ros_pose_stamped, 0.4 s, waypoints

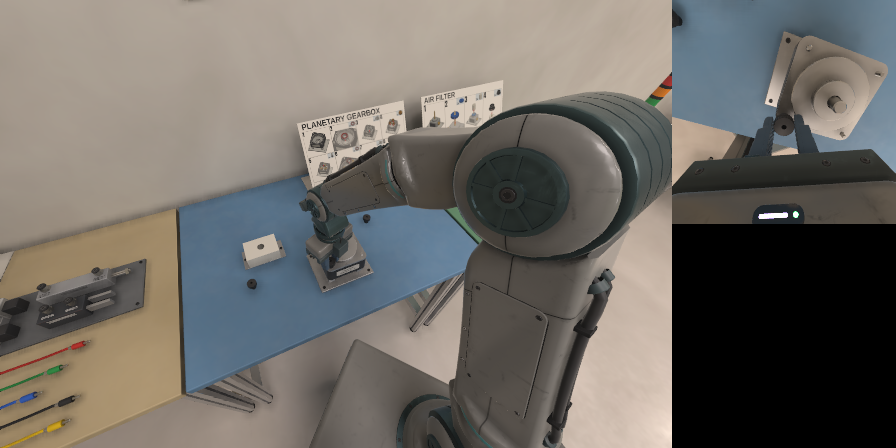R 300 350 122, 0 0 -100, 95 -31 0, 26. Base. Head 26 50. Camera -7 184 689, 58 28 -77, 44 -90 0
pose: {position: {x: 0.3004, y: 0.3498, z: 0.1220}, orientation: {x: -0.810, y: -0.587, z: -0.001, w: 0.001}}
gripper: {position: 0.0258}
base: {forward: 0.0000, left: 0.0000, turn_left: 0.000}
head: {pan: 0.452, tilt: 0.873}

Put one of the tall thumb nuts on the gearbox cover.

pose: {position: {x: 0.3002, y: 0.3478, z: 0.1219}, orientation: {x: -0.839, y: -0.544, z: 0.000, w: -0.003}}
gripper: {position: 0.0000}
base: {forward: 0.0003, left: 0.0001, turn_left: 0.000}
head: {pan: 0.442, tilt: 0.867}
